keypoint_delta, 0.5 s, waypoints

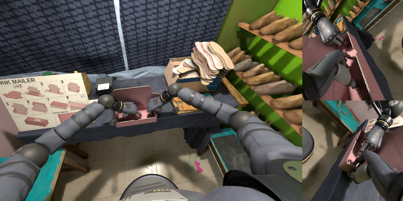R 17 600 395, -1 100 8, -99 0 -17, 3, tips 16 31 123, 17 49 122, 6 50 68, -10 43 56, -22 42 51. L -118 612 382, -4 99 14, -97 0 -24, 60, tips 11 3 124, 14 -99 125, 6 -44 73, -10 -41 65, -21 -40 58. Base. Head -10 50. Camera 1377, 0 76 65, 100 0 0

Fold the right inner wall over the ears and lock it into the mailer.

R493511501512498502521500503t507537481i505479488m499499500r500500500l501499500 L495515499505499499496500497t504499500i500502500m500500500r500500500l500500499 B500500500
